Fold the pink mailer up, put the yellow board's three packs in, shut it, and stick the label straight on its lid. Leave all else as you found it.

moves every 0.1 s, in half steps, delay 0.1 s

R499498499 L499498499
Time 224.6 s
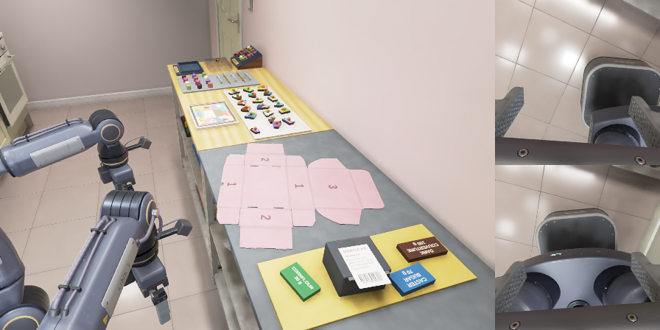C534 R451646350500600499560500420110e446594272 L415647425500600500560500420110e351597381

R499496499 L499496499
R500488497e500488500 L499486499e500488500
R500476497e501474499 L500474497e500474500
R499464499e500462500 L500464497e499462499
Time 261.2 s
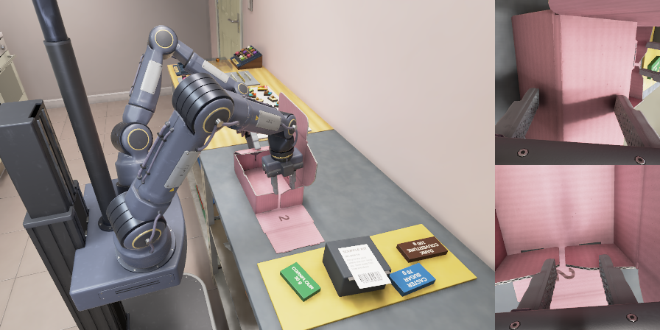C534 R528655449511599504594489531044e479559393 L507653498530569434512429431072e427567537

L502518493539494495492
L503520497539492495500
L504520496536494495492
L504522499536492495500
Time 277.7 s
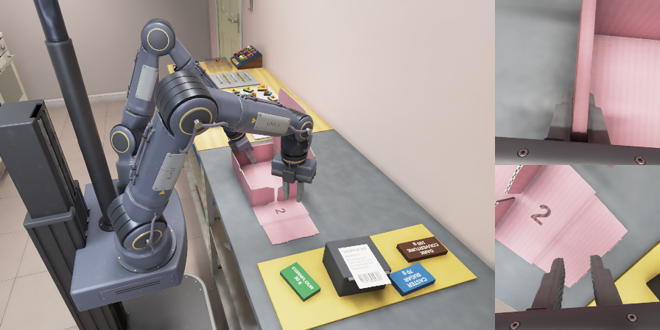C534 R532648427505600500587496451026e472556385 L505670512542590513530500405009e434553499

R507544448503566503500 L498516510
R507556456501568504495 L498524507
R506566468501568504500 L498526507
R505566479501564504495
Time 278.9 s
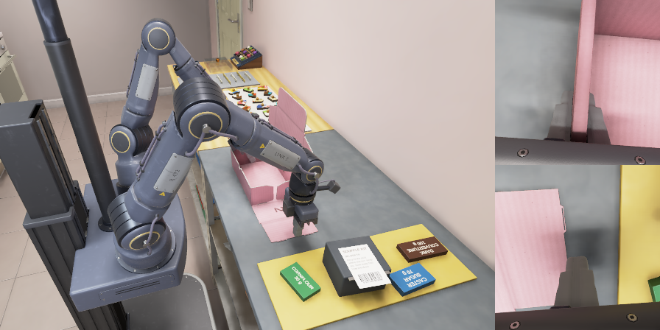C534 R534667413500600500530500405000e479559388 L504670513541590513530500405009e434554502

R504534499
R501522501
R499510501
hold
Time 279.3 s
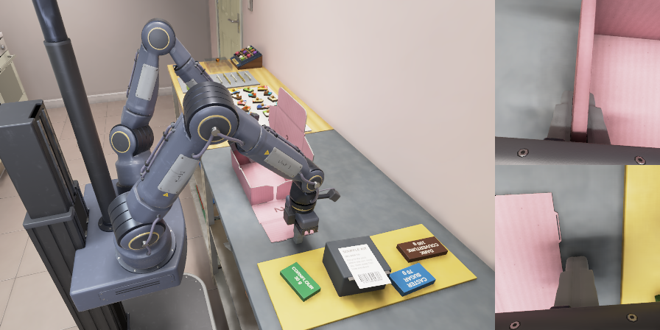C534 R535673413500600500530500405000e482561389 L504670513541590513530500405009e434554502

hold
R501500501
R500500503
R498500513
R495500521
R495498518
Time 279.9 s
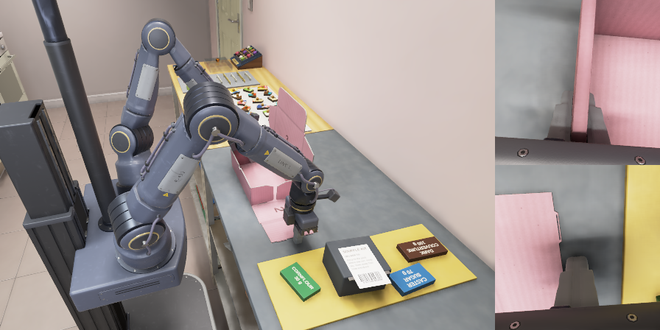C534 R535673413500600500530500405000e483562390 L504670513541590513530500405009e434554502

R497494508
R497478511
R495460515
R492448524507500502500
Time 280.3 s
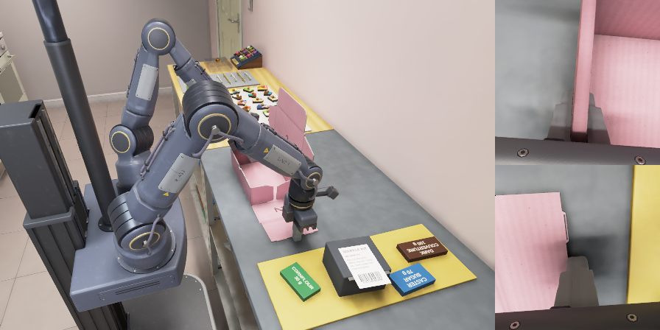C534 R535671415500600499530499405000e482561390 L504670513541590513530500405009e434554502

R488446532512500505500
R486448545515500505500
R484456551514500504500
R486476539
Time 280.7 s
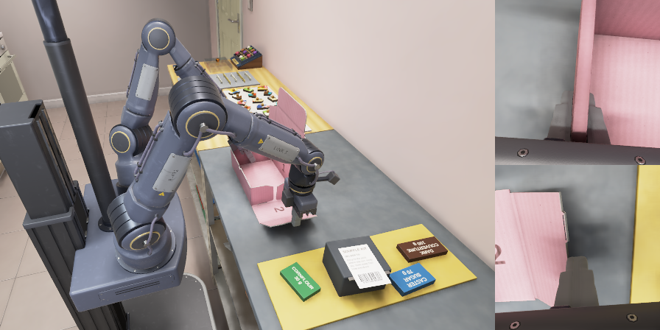C534 R533660420498600506529506405000e477558387 L504670513541590513530500405009e434554502

R493494519504498502500
hold
hold
R510526475
